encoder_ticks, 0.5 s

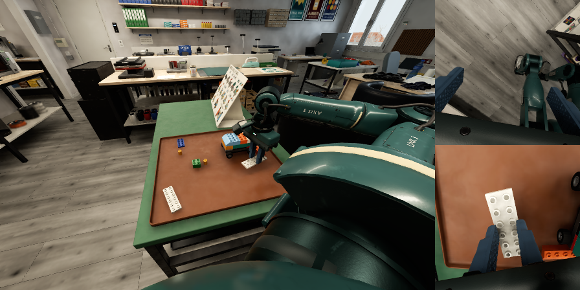R joints 87 103 -82 127 -86 93 127, 279 -429 945, 0 0 -100, 98 -21 -1, 25. L joints 132 89 -108 137 108 -106 50, 271 331 1023, 1 0 -100, 1 -100 0, 110. Torso joints 355. Base. Head -44 37. Camera 91 -60 1297, 57 -55 -60, -69 -72 0
3033,3221,1111,3496,1065,3108,3489,25,3555,3065,822,3602,3282,844,2620,110,355,0,0,2048,1549,2471

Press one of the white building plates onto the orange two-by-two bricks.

3050,3015,1197,3151,1042,3226,3496,0,3555,3065,822,3603,3282,844,2620,110,355,0,0,2048,1549,2471
